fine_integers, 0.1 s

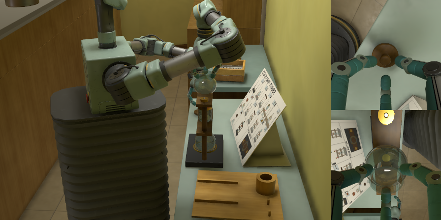R 386 -48 356, 0 0 -100, -63 77 0, 49, tips 0 -32 146, 28 17 146, -28 16 146. L 483 321 63, 0 0 -100, 71 71 0, 34, tips 0 25 146, 21 -13 146, -22 -13 147. Base. Camera -118 -1537 933, 20 88 -42, 97 -24 -4
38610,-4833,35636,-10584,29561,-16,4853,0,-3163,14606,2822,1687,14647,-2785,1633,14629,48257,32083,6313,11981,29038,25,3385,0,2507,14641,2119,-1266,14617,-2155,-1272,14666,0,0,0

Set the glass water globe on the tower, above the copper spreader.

38600,-4898,35528,-10553,29567,2,3374,0,-2463,14406,1722,1187,14347,-1785,1133,14329,48238,32093,5549,11983,29035,23,3407,0,2508,14645,2145,-1294,14628,-2162,-1261,14635,-14,-14,0
